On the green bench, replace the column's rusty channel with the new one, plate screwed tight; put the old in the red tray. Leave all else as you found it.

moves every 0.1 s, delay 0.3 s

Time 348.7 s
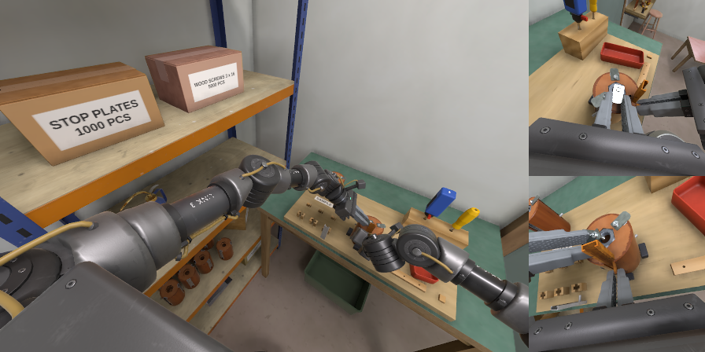C542 R587661342526576560578520440004e622602261 L591652354574560469461501408015e493583335

R502502501501500500524
R502504502
hold
hold
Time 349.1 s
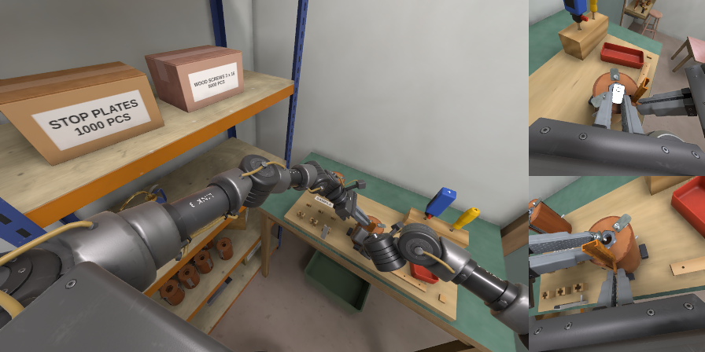C542 R587660342527575560578520440004e622602261 L591652354574560469461501408015e492583335

R503496503
R503487502
R503476502499500500500
R502472504497500500500
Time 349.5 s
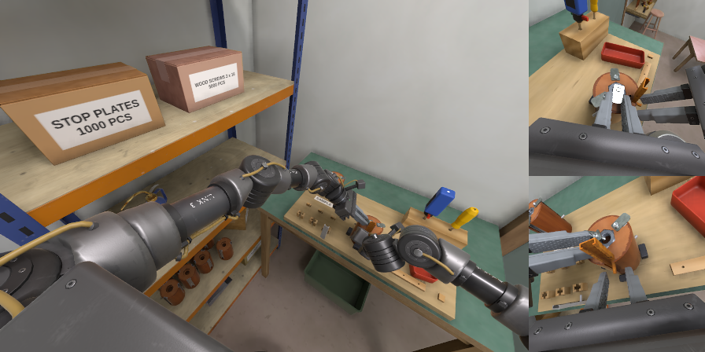C542 R587661343527575561578521441028e623603261 L591652355574561470462501408015e493584336

R502477507491499501500e492469531
R505487508484499502500e494448539
R508493508478499502500e493438541
R508496507476499502500e487445536
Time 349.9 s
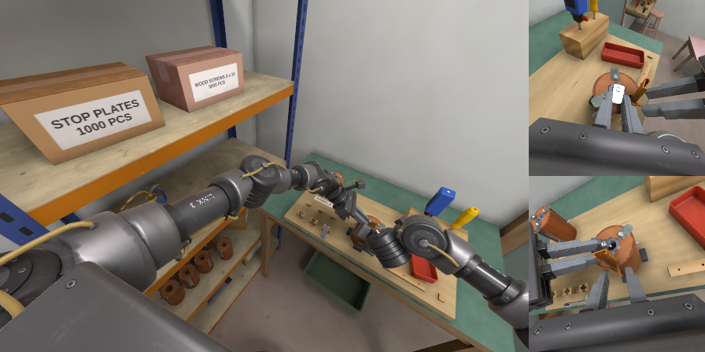C542 R587653343527575560578520441028e621602264 L591652355574561470462501408015e493584336

R507497507480499502500e485457528
R505498506485499502472e487470519
R504500504491499502500
hold
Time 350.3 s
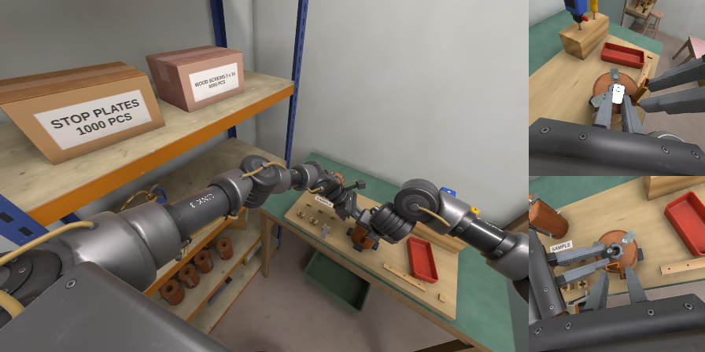C542 R589648344524588541579507439028e618582278 L591652355574560470461501408015e493583336

hold
hold
R502496503e501493501
R502490503e502485502
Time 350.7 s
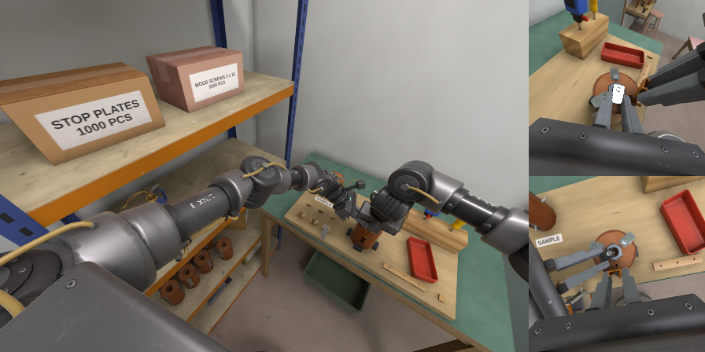C542 R590647345522593528579500439017e615575283 L591652355574560470461501408015e493584336

R502482503e502479503
R502475503e503473503
R502473502e502472503
R502470502e502472502
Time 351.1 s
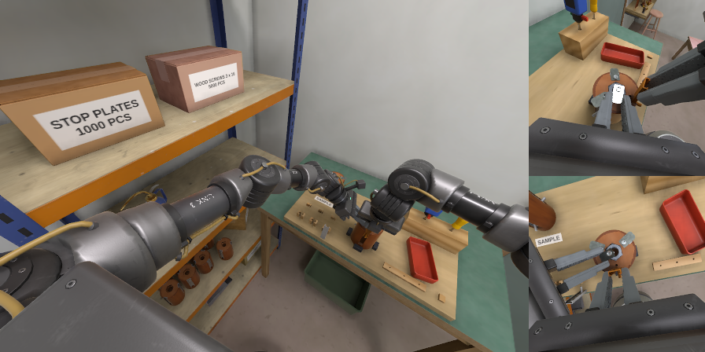C542 R589646345521594528579500439017e614573283 L591652354574560470461501408015e493583336

R502473502e500477502
R502481502e500484501
R502495501e499493501
Re499496501
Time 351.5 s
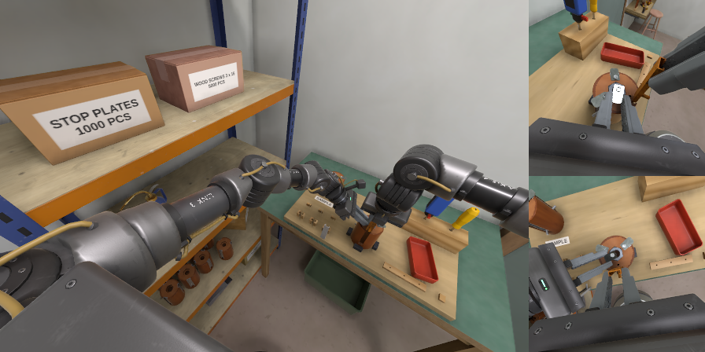C542 R589636346521593529579501439017e615564284 L591652355574560470461501408015e493583336

hold
R503503502
hold
R504503501499497499500e502497499 L499513498
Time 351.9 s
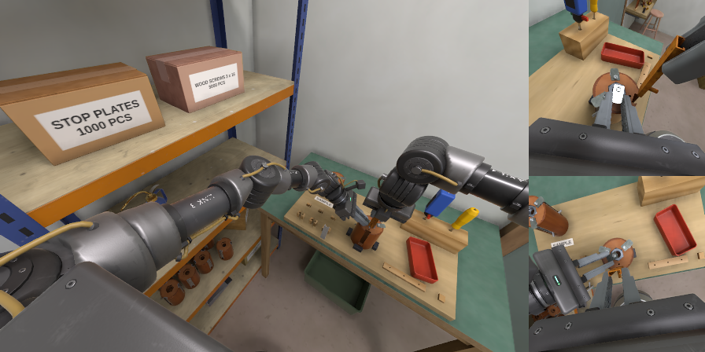C542 R589632345522593529579500439017e616559284 L591652355574560470462501408015e493583336

R505502499499492497500e504491498 L496505499
R509502495499482493500e509484494 L495497499
R513500490498471489500e515481489 L495489500
R515499485497461484500e520488484 L496479503500498502500
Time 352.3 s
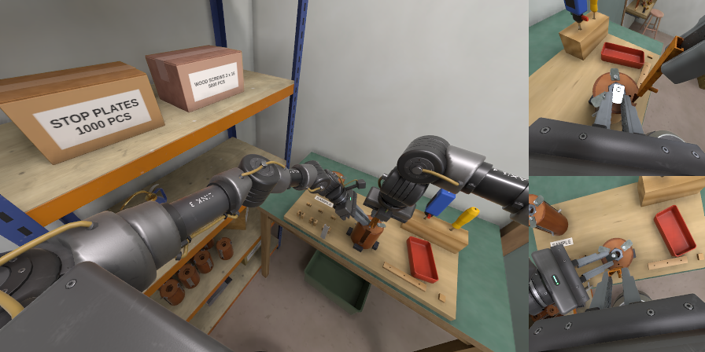C542 R590632345522593529581499441017e615558284 L591652355574561470462501408015e492583336

R516498483497456481500e522489481 L494471507501496502500
R518499482496455479500 L489468517501492503500
R519499483496456478500 L483470530502487506500
R519503484495456476500 L478473542502483508500
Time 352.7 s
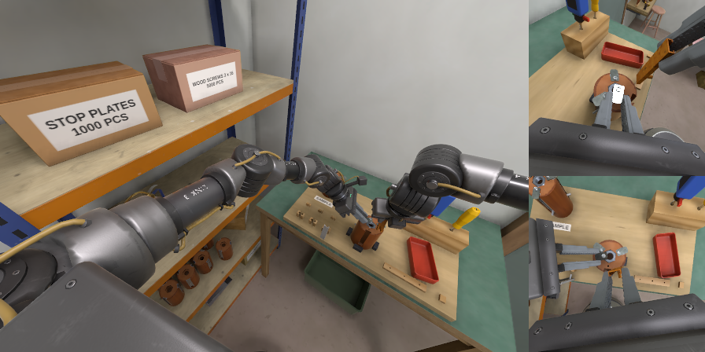C543 R594632340524590536596484478017e620552279 L588647354572563471463500407015e488578339

R520506486496456474500 L474475548502480509500
R523510489495457473500e519502478 L473478549501479510500
R525514491495458473500e520504476 L471484549501478510500
R528519493494459471500 L472487548500479510500
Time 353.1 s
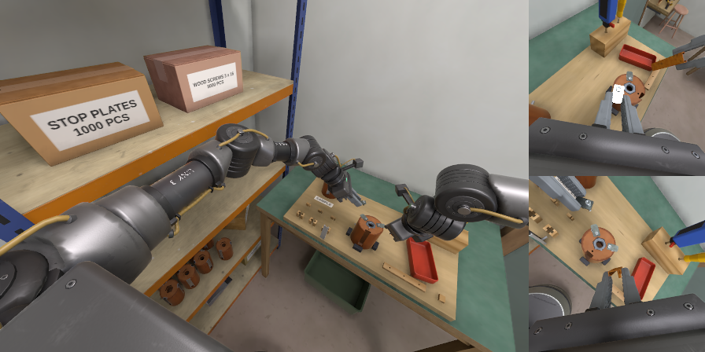C542 R601633334526585546583456534017e628551271 L582636366570570486480500402015e480568345

R529523494494460470500 L473491545500480509500
R530526496494461469500e517513475 L479495536499484508500
R531526497494461468500e516510475 L485497526499488506500
R531525497494462466500e514510478 L491498514499493504500
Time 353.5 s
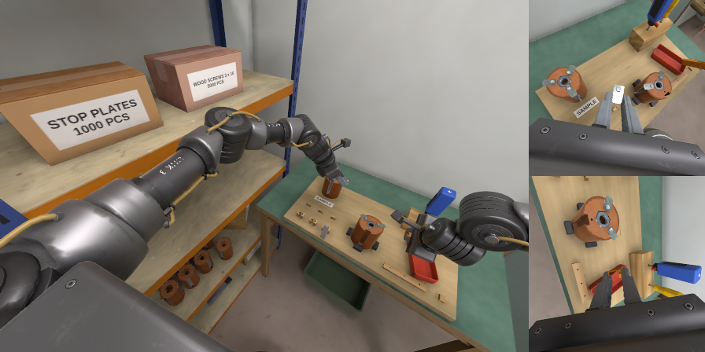C542 R612639331529578556526438574017e637554261 L570629387561579506511500401015e476559348

R531525496494462465500
R530525496493464464500e510515482 L499500501
R529525496493465464500e509522480 L500500500
R527523497494468466500e509534475
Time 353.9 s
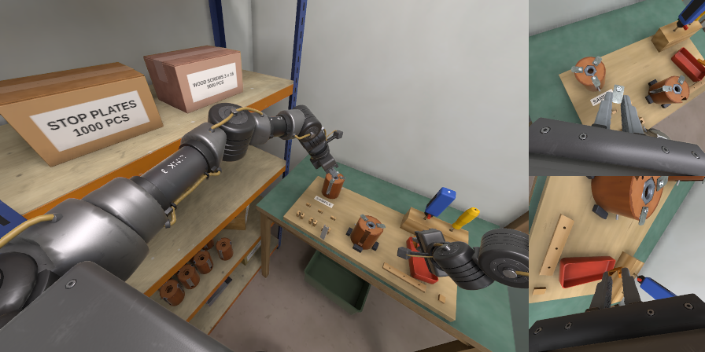C542 R622648330531571563469444577017e641557254 L565629394555582512522499402015e478557347

R526521498494472468500e507538476
R521517498495478473500e504532481
R514512499497484480500e501525488
R508507499498490488500e501517490
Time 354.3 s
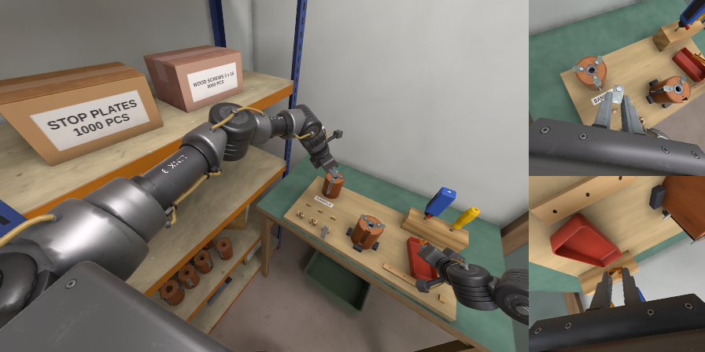C543 R633658328532563571421477556017e645565246 L565629394555582512522500403015e479557347

Re500508496
hold
hold
hold
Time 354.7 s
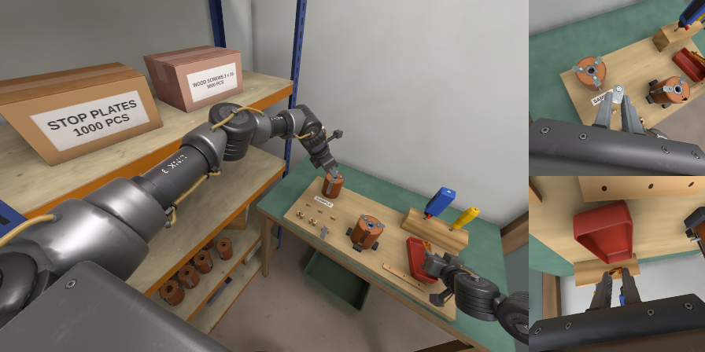C542 R638662328532559574408500540017e646574240 L565629394555582512522500403015e479557347

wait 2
R499505500500500500507
R499511500e497516500
R499517500e496523497
R499520499501500500500e495527496
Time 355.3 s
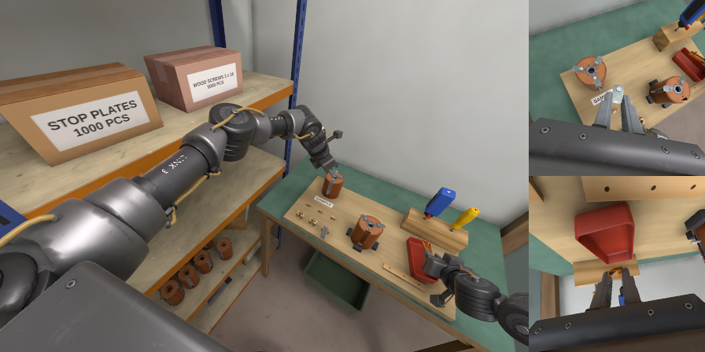C542 R638662328532559574408500540017e646574239 L565629394555582512522500402015e479557347

R499521499e494526497
R498521499
R498520499
R498521499500500500510
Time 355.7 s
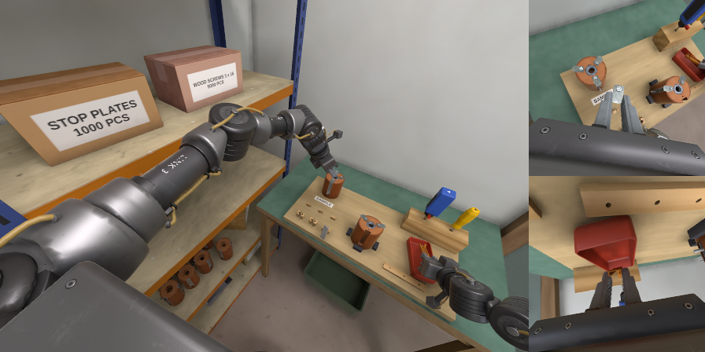C542 R638668328532558574408500540018e645581238 L565629394555582512522499402015e479557347

R499515498500500500507
hold
hold
R501499500
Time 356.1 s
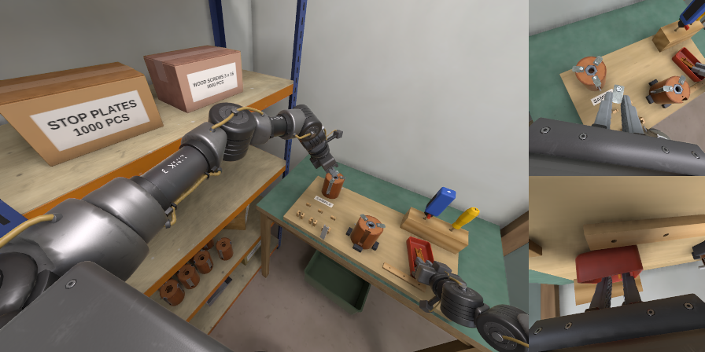C542 R638675328532558575408500540018e642587239 L565629394555582512522500403015e479557347

R500493500
R499483500
R497468500499499500500
R492457501498497501507
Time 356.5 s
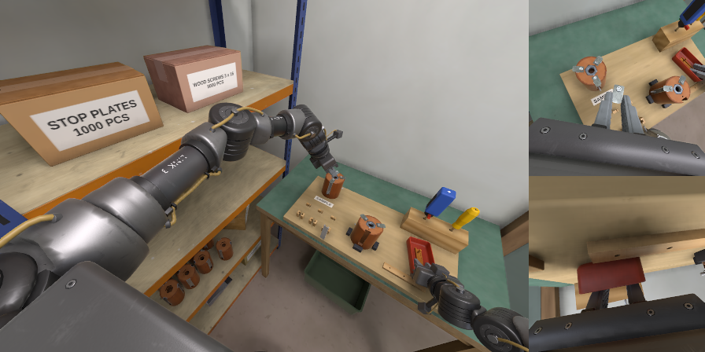C542 R638677328532558575408500540025e642589239 L565629394555582512522500403015e479557347

R474452503495491502500
R453453504491485503500e509459503
R435456505487479503500e504455516
R428458505485476503500e496455528
